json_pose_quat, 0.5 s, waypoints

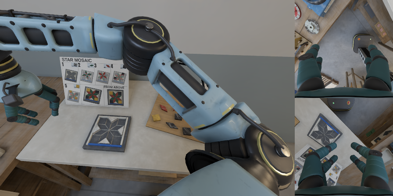R 479 44 1169, 0 0 -100, 0 100 0, 32, tips 19 -24 131, 19 24 131, -19 24 131, -19 -24 131. L 353 442 1158, 0 0 -100, 0 -100 0, 112, tips 19 66 131, 19 -66 131, -19 -66 131, -19 66 131. Base. Head -40 44. Camera 116 -50 1442, 55 -46 -70, -64 -77 0
{"right": {"position": [0.479, 0.044, 1.169], "rotation": [0.001, -0.002, -1.000, 0.001], "gripper": 0.032, "thumb": [0.019, -0.024, 0.131], "index": [0.019, 0.024, 0.131], "middle": [-0.019, 0.024, 0.131], "ring": [-0.019, -0.024, 0.131]}, "left": {"position": [0.353, 0.442, 1.158], "rotation": [0.001, 1.000, 0.000, -0.001], "gripper": 0.112, "thumb": [0.019, 0.066, 0.131], "index": [0.019, -0.066, 0.131], "middle": [-0.019, -0.066, 0.131], "ring": [-0.019, 0.066, 0.131]}, "base": [0.000, 0.000, 0.000], "head": [-0.693, 0.769]}

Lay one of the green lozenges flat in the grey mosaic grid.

{"right": {"position": [0.528, -0.112, 1.109], "rotation": [0.017, -0.208, -0.977, -0.048], "index": [0.019, 0.025, 0.131], "middle": [-0.019, 0.025, 0.131], "ring": [-0.019, -0.025, 0.131]}, "left": {"rotation": [0.000, 1.000, 0.000, -0.001]}}
